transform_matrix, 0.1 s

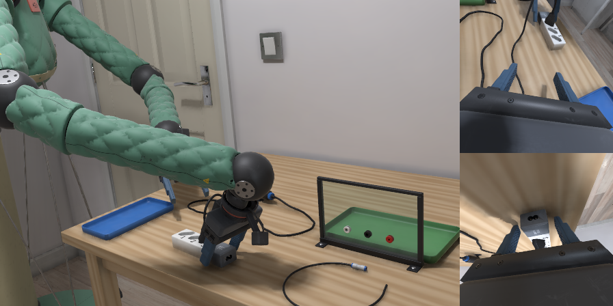R 579 -824 22, -30 41 -86, -82 -58 1, 70. L 541 -567 61, 15 -82 -55, -98 -18 0, 75. Camera 502 -1774 494, 12 96 -27, 98 -15 -10
right matrix: 0.494 -0.818 -0.295 0.579 -0.707 -0.576 0.410 -0.824 -0.505 0.006 -0.863 0.022; gripper: 0.070
left matrix: 0.101 -0.983 0.151 0.541 -0.543 -0.182 -0.820 -0.567 0.834 0.001 -0.552 0.061; gripper: 0.075

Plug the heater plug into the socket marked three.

right matrix: 0.494 -0.818 -0.295 0.579 -0.707 -0.575 0.411 -0.824 -0.506 0.006 -0.862 0.022
left matrix: 0.101 -0.983 0.151 0.540 -0.542 -0.182 -0.821 -0.567 0.834 0.002 -0.551 0.061
